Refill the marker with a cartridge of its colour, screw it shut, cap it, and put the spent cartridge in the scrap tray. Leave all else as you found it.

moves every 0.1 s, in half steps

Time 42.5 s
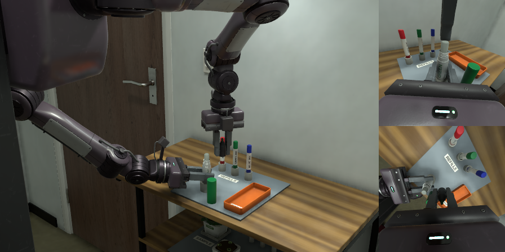C520 R523634547500600500597500523020e536520488 L515649546597518519519500402023e393583524

R513526501500534500500
R510526501501536499500
R510526501501536499500
R510528501500536500500
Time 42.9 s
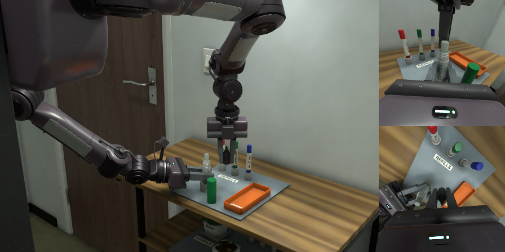C520 R526641548500600501600500495020e535526488 L515649546597518519519500402023e393583524

R507528501500536500500
R506528500501534499500
R506528500501534499500
R504528501500536500500
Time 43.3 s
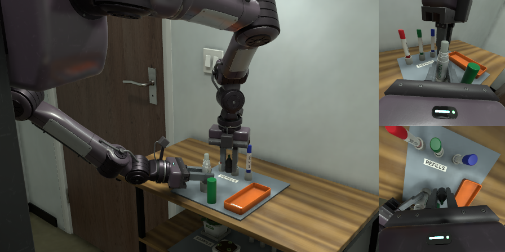C520 R528648548500600501595500468020e533532488 L515649546597518519519500402023e393583524

R503530500500536500500
R501530499500536500500
R501530499500536500500
R500526500501534499500
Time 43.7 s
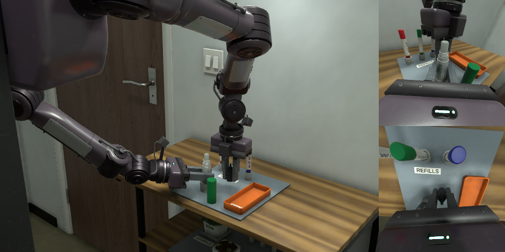C520 R529655548500600500582500443020e530538489 L515649546597518519519500402023e393583524

R499526499501528499500
R496526499500516500500
R497524497500506500500
R499512499
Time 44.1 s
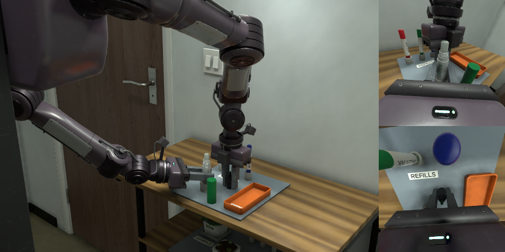C520 R529661548500600500575500434021e527543490 L515649546597518519519500402023e393583524

R499502499
hold
hold
R499500499500500500514
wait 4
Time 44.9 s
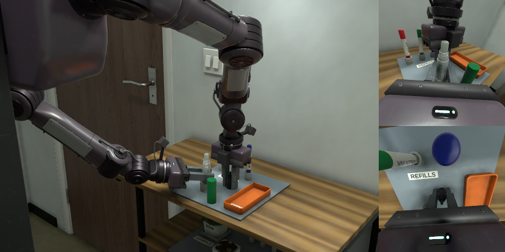C520 R529661548500600500575500434020e526543490 L515649546597517519519501402023e393583524

hold
hold
R497500497
R497484497
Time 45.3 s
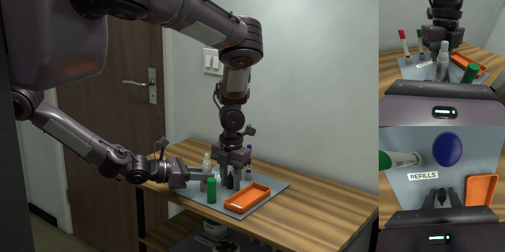C520 R529661548500600500575500434034e526544490 L516649546597518519519500402023e393583524

R497456497
R499432499501498499500
R497418500504494499500
R491414497508490494500e541446470
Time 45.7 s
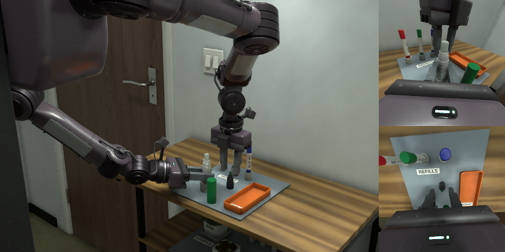C520 R529646548502600503577501436034e533536486 L516649546597517519519500402023e393583524

R486416494517484489500e543446459
R472424489521478487500
R456432482522476486500
R442446479524476487500
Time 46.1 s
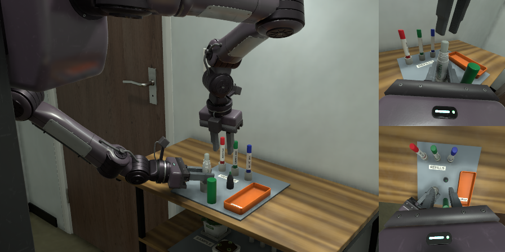C520 R522629546510597521587501450034e542525474 L516649546597517519520501402023e393583524

R430466477523476488500
R438494484520478488500
R460524498515484490500
R482540510508490494500
